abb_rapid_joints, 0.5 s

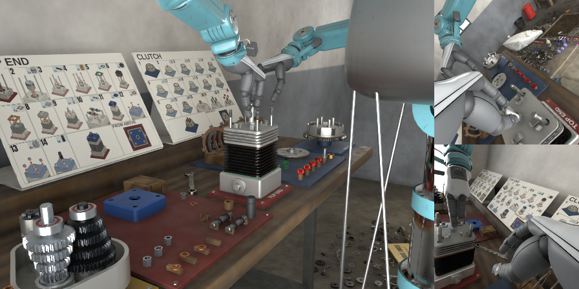R joints 50 4 -28 35 79 -71 -53, 516 -30 210, -32 39 -86, 51 84 19, 21, tips 15 29 125, 21 65 125, 4 65 125. L joints 56 43 -84 97 76 -40 -23, 410 111 192, 0 0 -100, -31 95 0, 0, tips 15 -37 124, 16 -56 126, 7 -45 64. Torso joints 513. Base. Camera -312 704 340, 80 -55 -23, -57 -82 -1
T_ROB_R: MoveAbsJ [49.7,3.7,-27.7,35.3,79.0,-71.2,-53.4], vmax, fine, tool0;
T_ROB_R: g_MoveTo 20.9;
T_ROB_R: Set_thumb [15.0,28.7,124.6];
T_ROB_R: Set_index [20.8,64.7,125.0];
T_ROB_R: Set_middle [4.2,64.6,125.0];
T_ROB_L: MoveAbsJ [56.2,42.9,-84.4,97.5,75.9,-40.0,-23.2], vmax, fine, tool0;
T_ROB_L: g_MoveTo 0.0;
T_ROB_L: Set_thumb [15.0,-37.1,123.6];
T_ROB_L: Set_index [15.9,-56.2,125.8];
T_ROB_L: Set_middle [6.7,-45.0,63.5];
Set_torso [512.7];
Set_base [0.0,0.0,0.0];

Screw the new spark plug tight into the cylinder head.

T_ROB_R: MoveAbsJ [49.9,3.5,-27.6,34.7,79.0,-71.2,-53.6], vmax, fine, tool0;
T_ROB_R: g_MoveTo 20.7;
T_ROB_R: Set_thumb [15.5,29.3,124.3];
T_ROB_R: Set_index [20.8,64.7,124.9];
T_ROB_R: Set_middle [4.2,64.8,125.1];
T_ROB_L: MoveAbsJ [61.3,27.1,-82.4,69.2,105.7,-73.1,-93.0], vmax, fine, tool0;
T_ROB_L: g_MoveTo 0.1;
T_ROB_L: Set_thumb [15.9,-50.4,119.0];
T_ROB_L: Set_index [19.0,-39.0,118.9];
T_ROB_L: Set_middle [6.7,-45.2,63.1];
